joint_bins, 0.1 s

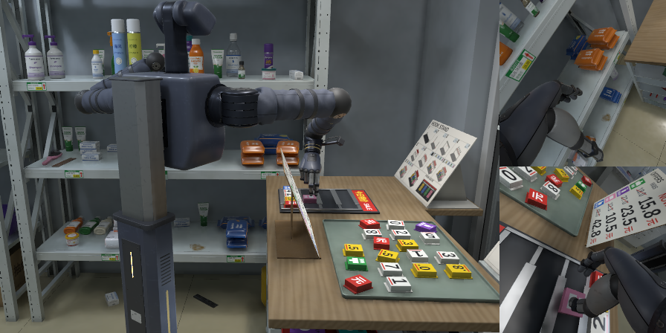R joints 91 31 -120 78 110 -96 -161, 479 -253 65, 0 0 -100, -92 -40 0, 47, tips 15 15 124, 24 77 125, 6 77 126, -10 41 57, -22 41 52. L joints 24 81 8 139 81 -94 47, 383 325 329, 0 0 -100, -100 0 0, 96, tips 15 12 123, 21 -106 124, 4 -106 125, -12 -107 122, -28 -104 102. Torso joints 730. Base. Camera -928 -967 571, 79 56 -26, 58 -81 0

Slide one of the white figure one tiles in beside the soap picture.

129 142 128 134 133 131 142 151 128 129 128 128 128 128 128 128 128 128 128 132 128 128 131 126 127 131 128 128 127 128 255 128 128 128 128 128 128 128 128 128 128 128 128 128 128 128 128 128 128 128
